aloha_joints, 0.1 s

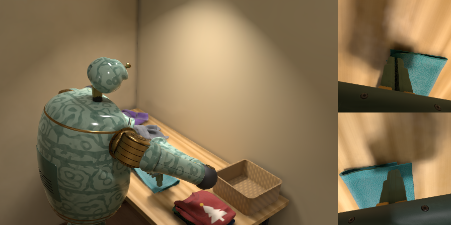R joints 68 29 -90 123 92 -112 40, 342 -75 42, 8 1 -100, -100 -1 -8, 0. L joints 79 48 -103 131 84 -94 27, 345 174 41, 11 0 -99, 99 -1 11, 3. Torso joints 318. Base. Camera -548 -1109 1041, 60 68 -42, 76 -64 6
[1.382, 0.831, -1.799, 2.290, 1.472, -1.642, 0.465, 0.03, 1.190, 0.499, -1.578, 2.147, 1.606, -1.956, 0.701, 0.00, 0.318, 0.000, 0.000, 0.000]

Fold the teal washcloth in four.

[1.391, 0.832, -1.798, 2.296, 1.479, -1.651, 0.473, 0.00, 1.197, 0.501, -1.578, 2.154, 1.609, -1.960, 0.707, 0.01, 0.318, 0.000, 0.000, 0.000]
